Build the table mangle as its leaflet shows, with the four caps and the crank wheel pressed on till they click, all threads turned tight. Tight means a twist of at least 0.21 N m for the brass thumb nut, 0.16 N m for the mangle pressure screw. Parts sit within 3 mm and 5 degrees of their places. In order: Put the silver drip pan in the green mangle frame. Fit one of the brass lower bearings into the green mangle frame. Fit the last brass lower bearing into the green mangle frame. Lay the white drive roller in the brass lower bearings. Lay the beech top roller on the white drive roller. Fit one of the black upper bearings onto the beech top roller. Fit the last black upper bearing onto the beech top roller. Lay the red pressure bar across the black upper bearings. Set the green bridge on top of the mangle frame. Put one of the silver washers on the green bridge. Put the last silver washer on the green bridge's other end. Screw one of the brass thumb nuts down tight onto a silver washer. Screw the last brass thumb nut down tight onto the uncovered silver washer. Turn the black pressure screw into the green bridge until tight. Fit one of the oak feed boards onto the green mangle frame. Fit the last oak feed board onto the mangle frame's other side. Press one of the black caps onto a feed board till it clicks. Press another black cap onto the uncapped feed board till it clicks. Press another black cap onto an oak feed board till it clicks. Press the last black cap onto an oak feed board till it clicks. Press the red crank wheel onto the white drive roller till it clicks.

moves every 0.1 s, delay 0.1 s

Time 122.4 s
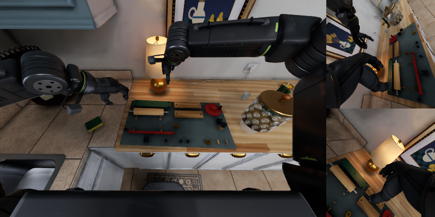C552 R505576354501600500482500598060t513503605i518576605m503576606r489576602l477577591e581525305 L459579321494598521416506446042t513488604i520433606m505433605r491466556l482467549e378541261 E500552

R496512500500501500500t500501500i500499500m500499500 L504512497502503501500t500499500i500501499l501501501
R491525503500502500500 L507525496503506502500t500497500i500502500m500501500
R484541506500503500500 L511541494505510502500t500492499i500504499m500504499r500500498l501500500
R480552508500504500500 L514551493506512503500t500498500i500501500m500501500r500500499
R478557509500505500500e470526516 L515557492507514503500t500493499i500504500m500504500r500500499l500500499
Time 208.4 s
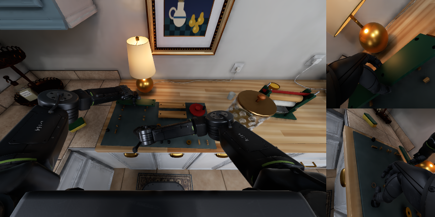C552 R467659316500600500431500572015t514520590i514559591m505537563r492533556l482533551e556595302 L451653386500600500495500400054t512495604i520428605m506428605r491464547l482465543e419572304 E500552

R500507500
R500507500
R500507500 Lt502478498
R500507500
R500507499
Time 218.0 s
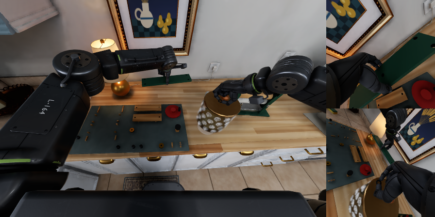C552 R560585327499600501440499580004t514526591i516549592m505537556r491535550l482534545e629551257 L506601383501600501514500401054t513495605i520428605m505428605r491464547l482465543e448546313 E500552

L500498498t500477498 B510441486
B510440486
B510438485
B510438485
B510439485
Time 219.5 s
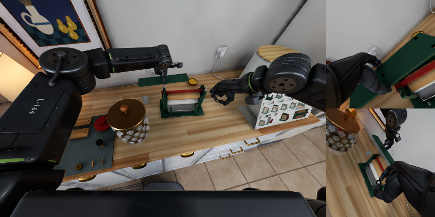C553 R556584324500600501439499580004t514526591i516549592m505537556r491535550l482534545e627549254 L501600380502600500514500401054t512495605i520428605m505428605r491464547l482465543e441543307 E500552

B505469492
B505474493
B504479495
L493500503 B503485497
B502491498
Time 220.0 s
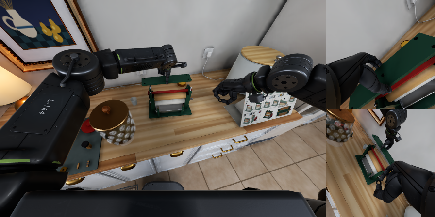C552 R559585327499600501440498580004t514526591i516549592m505537556r491535550l482534545e626550258 L504600383500600500514500401054t512495605i520428605m505428605r491464547l482465543e445545312 E500552

B501496499
hold
hold
hold
hold
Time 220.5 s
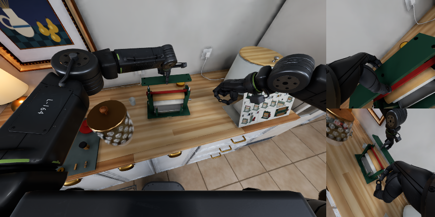C552 R559584327499600502440498580004t514526591i516549592m505537556r491535550l482534545e629550258 L505599383501600501514501401054t512495605i520428605m505428605r491464547l482465543e447545314 E500552

hold
L498496497
hold
hold
hold
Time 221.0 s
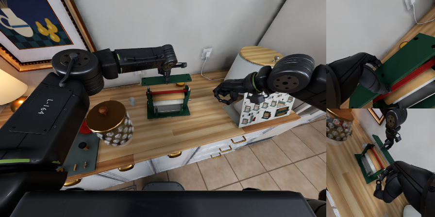C552 R559584327499600501440498580004t514526591i516549592m505537556r491535550l482534545e629550257 L505600383501600501514501401054t512495605i520428605m505428605r491464547l482465543e447545313 E500552

hold
L504504497t502477498
L508511495
L511514493500501500500
L510513493
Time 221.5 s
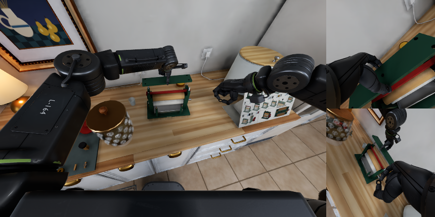C552 R559584327499600501440498580004t514526591i516549592m505537556r491535550l482534545e629550257 L507601382501600501514500401054t512495605i520428605m505428605r491464547l482465543e448546313 E500552

L507508495
hold
L500499498501500499500
hold
hold
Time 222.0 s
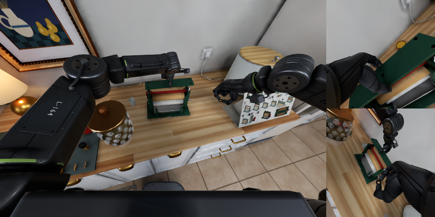C552 R559584327499600501440498580004t514526591i516549592m505537556r491535550l482534545e629550257 L510606381501600501513501401054t512495605i520428605m505428605r491464547l482465543e451548313 E500552

hold
L498500497499501501500
L497503496499502501500
L496503496499502501500
L497501497
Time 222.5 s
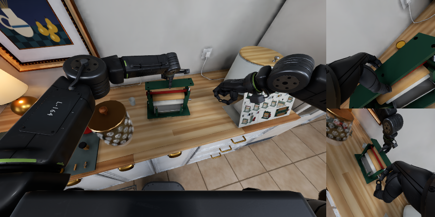C552 R559584327499600501440498580004t514526591i516549592m505537556r491535550l482534545e629550257 L509606381501600500512500401054t512495605i520428605m505428605r491464547l482465543e450548313 E500552

hold
hold
hold
hold
hold
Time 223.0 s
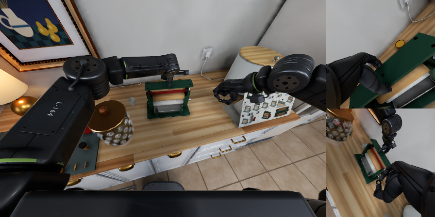C552 R559584327499600501440498580004t514526591i516549592m505537556r491535550l482534545e629550257 L509607381500600500511500401054t512495605i520428605m505428605r491464547l482465543e450549313 E500552

L498496498
hold
hold
hold
L499498498
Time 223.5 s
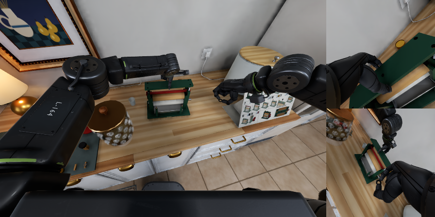C552 R559584327499600501440498580004t514526591i516549592m505537556r491535550l482534545e629550257 L509607381500600500511500401054t512495605i520428605m505428605r491464547l482465543e450549313 E500552

L499500498500500501500
L499502498
L499503498
L499503498
L499503498
L499503498
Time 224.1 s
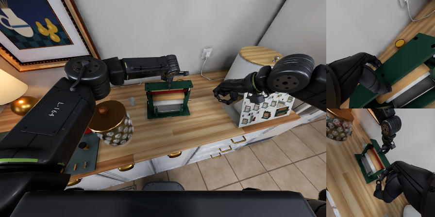C552 R559584327499600501440498580004t514526591i516549592m505537556r491535550l482534545e629550257 L509609381499600500511500401054t512495605i520428605m505428605r491464547l482465543e450550313 E500552

hold
hold
hold
hold
L498498498
L498500498
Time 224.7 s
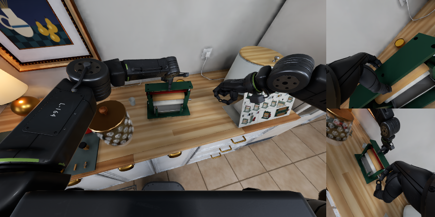C552 R559584327499600501440498580004t514526591i516549592m505537556r491535550l482534545e629550257 L509610381499600500511500401054t512495605i520428605m505428605r491464547l482465543e451551313 E500552

L498503498
L499504498
L499504498
L499504498
L499504498501499500500
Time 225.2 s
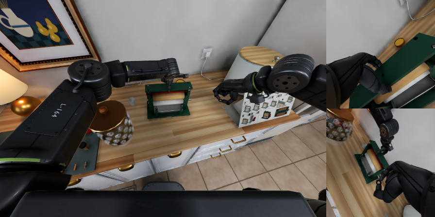C552 R559584327499600501440498580004t514526591i516549592m505537556r491535550l482534545e629550257 L509612381499600500511500401054t512495605i520428605m505428605r491464547l482465543e451552313 E500552

L498504498
L498504498
L498504498
L499503498
Lt500477498
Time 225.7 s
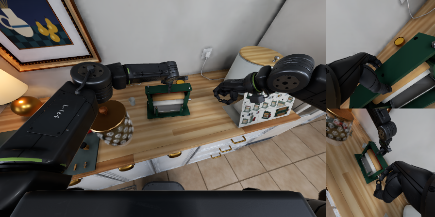C552 R559584327499600501440498580004t514526591i516549592m505537556r491535550l482534545e629550257 L509615381499600500512501401054t512495605i520428605m505428605r491464547l482465543e451553313 E500552

hold
hold
R496503507 L499500498t500489500i500506500m500505499
R493508516499500501500 Lt501500500i500501500m500501500
R488513528 Lt500501500i500499500m500499500
R485517537499500501500 Lt500501500i500498500m500498500
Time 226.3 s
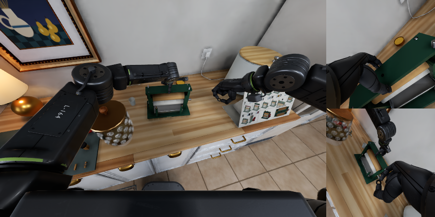C552 R559585329499600501440499580004t514526591i516549592m505537556r491535550l482534545e628550260 L509616381499600501512501401056t512496605i520428605m505427605r491464547l482465543e451554314 E500552

R484520542499500501500 Lt500502500i500498500m500498500
R483521544499501502500 Lt500502500i500497500m500497500
R483522545498501502500 Lt501505500i500493500m500494500r500501503l500500502
R483522545e477506541 Li500494500l500501503
R483522545499500502500e473506540 L498499498t500502500r500502506l501503504
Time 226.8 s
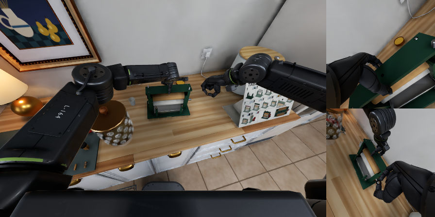C552 R552594347497600498440500580004t514526591i516549592m505537556r491535550l482534545e621552276 L509616381499600501512501401064t512500605i520423605m505423605r491464547l482465543e451554313 E500552

R482521545499500502500 Ll501501504
R482521545499501502500 Lt500499500r500500503l500500503
R483521545 L499498499r500500502l500500502
R484520542500501501500 L499493499r500500502
R485518538500501501500 L499485498l501500501
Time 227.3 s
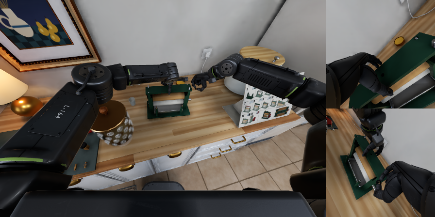C552 R545603366494600494440501580004t514526591i516549592m505537556r491535550l482534545e609555292 L509616381499600501512501401069t512502605i520419605m505420605r491466553l482467549e451554313 E500552

R488514530500500501500 L496475498e497486500
R491510522500500501500 L491469498500501500500r500500501e492482500
R494505512 L475473498500503500500l500500501e476482499
L459482498500504500500e461486497
R498499501 L445491498500505500500
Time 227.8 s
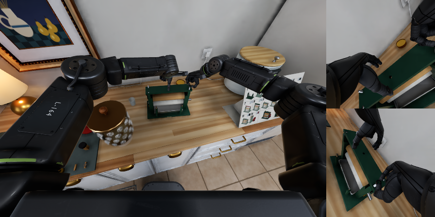C552 R541609378492599493440501580004t514526591i516549592m505537556r491535550l482534545e598559300 L506607380499600501511501401069t512502605i520419605m505420605r491466555l482467550e447548313 E500552

L439496498499505500500
L437498499499506500500
L437499499499506500500e450500486
L440500499500505500500e454499484
L445499498500505500500e460499484
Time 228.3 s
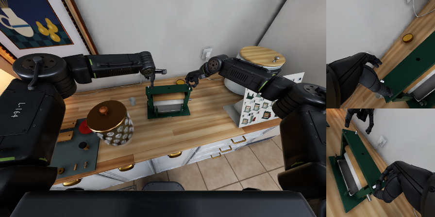C552 R541609379492599493440501580004t514526591i516549592m505537556r491535550l482534545e598560300 L483605380499600501503501400069t512502605i520419605m505420605r491466555l482467550e425545309 E500552

L455499498500504500500
L466499498
L479500499
R500500499 L490500499499501500500
hold
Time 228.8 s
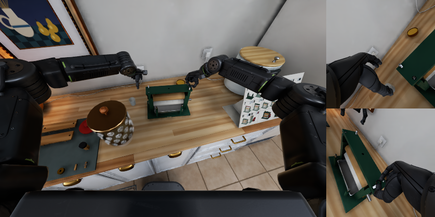C552 R541609379492599493440501580004t514526591i516549592m505537556r491535550l482534545e599560301 L465605380500600501498501400069t512502605i520419605m505420605r491466555l482467550e412546303 E500552

hold
hold
hold
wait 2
R500498499 L501499499
R501498499
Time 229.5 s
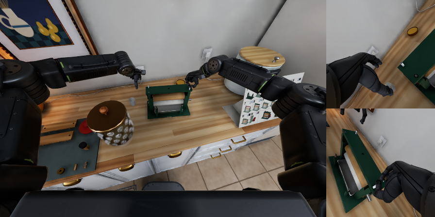C552 R541610379492599493440501580004t514526591i516549592m505537556r491535550l482534545e598560301 L464605380499600500497500400069t512502605i520419605m505420605r491466555l482467550e411546303 E500552

hold
R500498498
hold
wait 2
R501504499499500500500
R502508500
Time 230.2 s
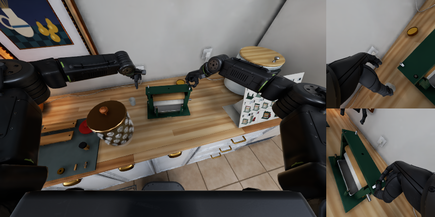C552 R541609379492599493440501580004t514526591i516549592m505537556r491535550l482534545e598560300 L464605380499600500497500400069t512502605i520419605m505420605r491466555l482467550e412546303 E500552

R502508500
hold
hold
hold
hold
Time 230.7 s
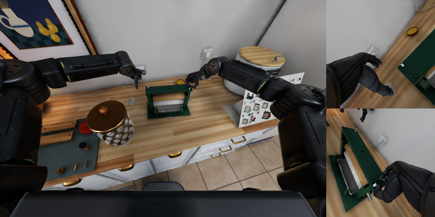C552 R542612380492599492440502580004t514526591i516549592m505537556r491535550l482534545e598561301 L464605380499600500497500400069t512502605i520419605m505420605r491466555l482467550e412546303 E500552

R499501498499500501500
R499503498
R499504498
R500504498
R500504498
R500504499
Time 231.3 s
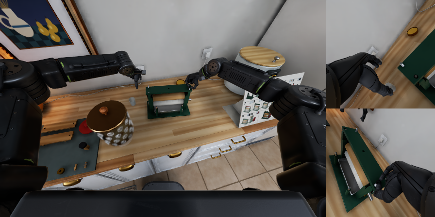C552 R541613379491599491440502580004t514526591i516549592m505537556r491535550l482534545e598562301 L464605380499600500498500400069t512502605i520419605m505420605r491466555l482467550e412546303 E500552

R500504499
R500504499
R500505498
R500505498
R499504498
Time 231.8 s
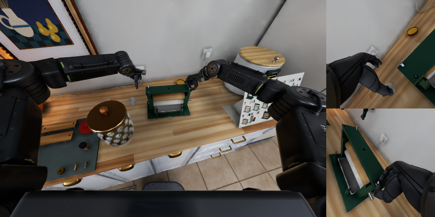C552 R542615379491599491440502580004t514526591i516549592m505537556r491535550l482534545e597563301 L464605380499600500497500400069t512502605i520419605m505420605r491466555l482467550e412546303 E500552

hold
hold
hold
Rt501503499 L500496491501503500500
Rt500501500i500499500 L499491482501507500500
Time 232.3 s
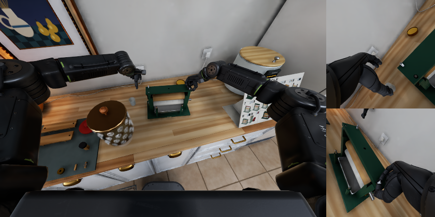C552 R541616379491599491440502580004t514526591i516549592m505537556r491535550l482534545e597563301 L464605380499600500497500400069t512502605i520419605m505420605r491466555l482467550e412546303 E500552

Rt500499500i500501500 L498486471500512500500
Rt500498500i500502500 L497482464500516500500
Rt500497500i500503500 L498480459500518500500e472490478
Rt499494500i499508500m500500502r500500502l500500501 L498479457499519500500e473491477
Ri499508500m500500504r500499504 L498479456499519500500e474492476
